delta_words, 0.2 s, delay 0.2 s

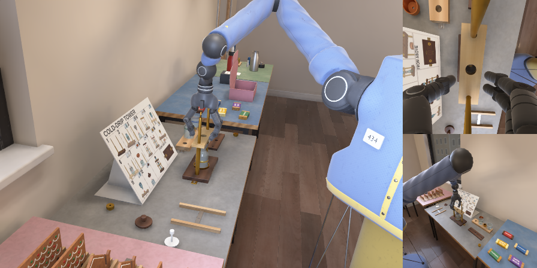R 37 560 1276, 0 100 0, 97 0 -23, 61, tips 0 -42 177, 15 41 178, -15 41 178. Base. Camera 744, 2 40 91, 100 -6 0

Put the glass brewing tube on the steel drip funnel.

R right 10 up 38 away 34 ccw 1 open 4t500498500i500502500m500502500 B500500500
